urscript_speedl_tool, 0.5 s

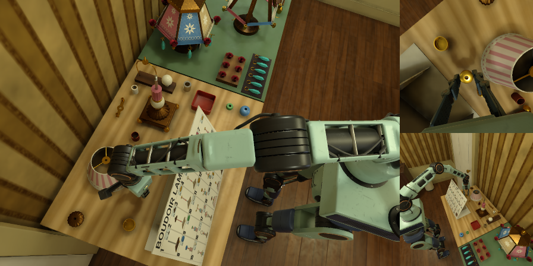R -109 863 189, 1 100 1, -81 0 59, 37. Base. Camera 929, 10 90 42, 99 -11 0

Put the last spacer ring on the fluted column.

speedl(in_tool([-0.141, 0.088, -0.173, 0.01, -0.02, 0.68]), a=5)
rq_move(197)
set_base([0.000, 0.000, 0.000])
